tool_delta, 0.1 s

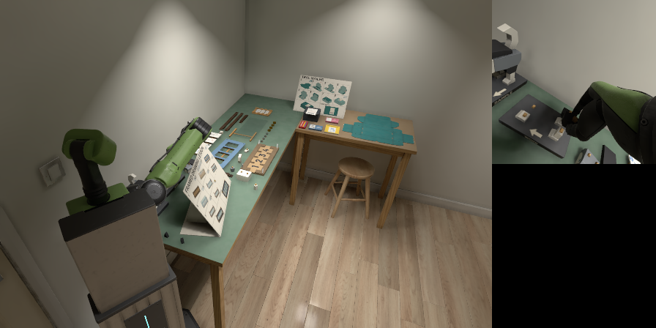R -382 941 1372, -6 100 -6, -94 -4 34, 6, tips 15 31 124, 16 59 126, 6 45 63, -10 44 55. Base. Camera 1072, 1 57 82, 100 -2 0

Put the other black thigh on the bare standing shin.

R499500518502495500494t501510497i502489496m500500500r500500500 B500500500
